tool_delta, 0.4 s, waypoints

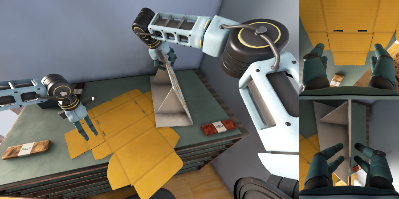R 83 315 516, 45 84 30, 87 -49 8, 25, tips 19 -21 131, 19 20 131, -19 20 131, -19 -21 131. L -282 471 275, 0 100 0, 59 0 -81, 112, tips 19 66 131, 19 -66 131, -19 -66 131, -19 66 131. Base. Head -12 48. Camera 1364, 0 74 67, 100 0 0

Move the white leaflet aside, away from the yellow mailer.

R500500501500500500491t500504500i500495500m500495500r500505500 L500500500500500500500 B500500500
